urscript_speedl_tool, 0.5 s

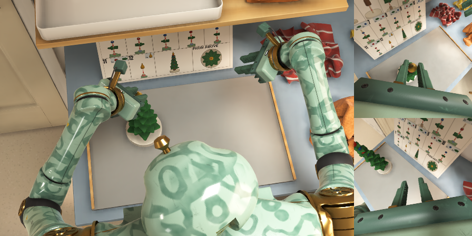R 179 1077 623, -58 77 28, 45 0 90, 27. L -95 1074 533, 40 77 50, 77 1 -64, 22. Base. Camera 1333, 0 92 40, 100 0 0

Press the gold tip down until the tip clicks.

speedl(in_tool([0.000, 0.000, 0.000, 0.00, 0.00, 0.00]), a=5) # right
rq_move(193) # right
speedl(in_tool([0.000, 0.000, -0.001, -0.01, 0.01, -0.01]), a=5) # left
rq_move(163) # left
set_base([0.000, 0.000, 0.000])
